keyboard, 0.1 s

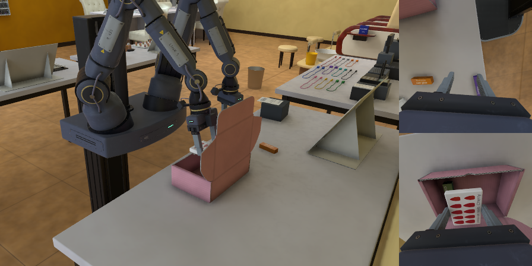R 43 505 975, 21 97 -16, 61 0 79, 74. L 141 534 1289, 4 100 1, -59 1 81, 54. Base. Camera 1409, 1 42 91, 100 -3 0

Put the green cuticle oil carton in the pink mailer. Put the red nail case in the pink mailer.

R> d10 f1 w12 x5 L> d8 f1 w21 q4 j1
